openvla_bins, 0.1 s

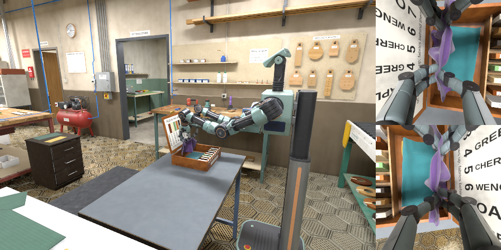R 27 98 1689, -27 96 1, -89 -25 37, 0, tips 0 -5 146, 12 8 148, -12 7 148. L -24 119 1600, -1 84 55, 89 25 -38, 0, tips 0 5 143, 12 -7 145, -12 -6 145. Base. Camera 1458, 0 -97 -24

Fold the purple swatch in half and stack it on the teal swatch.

126 130 126 128 128 129 0 128 128 128 128 128 128 128 128 128 126 130 125 129 128 129 0 128 128 128 128 128 128 128 128 128 128 128 128
